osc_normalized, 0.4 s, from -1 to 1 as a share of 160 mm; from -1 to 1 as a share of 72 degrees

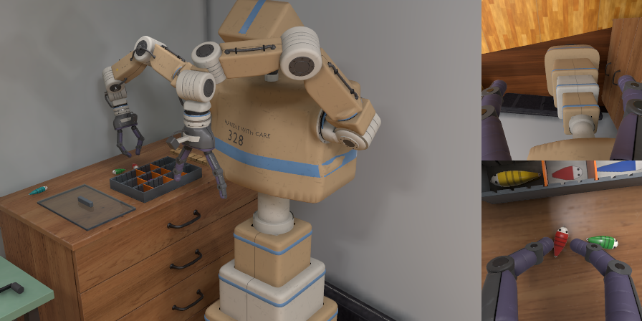R -2 -663 65, 6 36 -93, 99 -16 0, 18, tips 0 -18 146, 0 17 147. L 401 81 294, 0 0 -100, 0 -100 0, 126, tips 0 75 146, 0 -74 147. Base. Camera 1275 949 856, -71 -60 -38, -65 76 0

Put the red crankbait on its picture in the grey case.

[-0.059, -0.089, -0.039, 0.040, -0.015, -0.191, 0.71, 0.000, 0.000, 0.000, 0.000, 0.000, 0.000, 0.000, 0.000, 0.000, 0.000, 0.000, 0.000, -1.00, 0.000, 0.000, 0.000, 0.000, 0.000, 0.000, 0.000, 0.000, 0.000]
